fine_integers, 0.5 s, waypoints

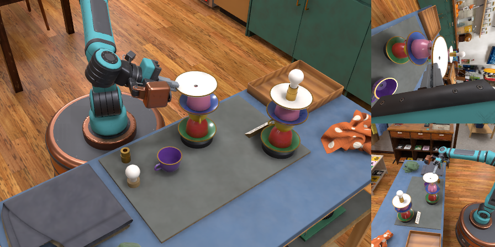R 636 35 272, 20 87 -44, 6 44 90, 3. Camera 1503 -449 1022, -63 39 -67, 50 87 3
63555,3473,27221,2368,25433,15728,322

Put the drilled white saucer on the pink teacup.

61698,6464,26022,1791,25669,15985,36
